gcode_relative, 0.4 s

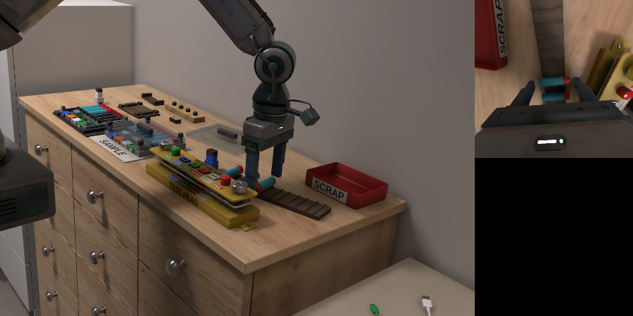R 519 -286 937, 0 0 -100, -98 -19 0, 79. Base. Camera -175 -922 1336, 65 67 -36, 74 -67 7

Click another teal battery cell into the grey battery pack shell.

G91 G1 X0.3 Y0.0 Z0.3 A0.0 B0.0 C0.0 S52.8
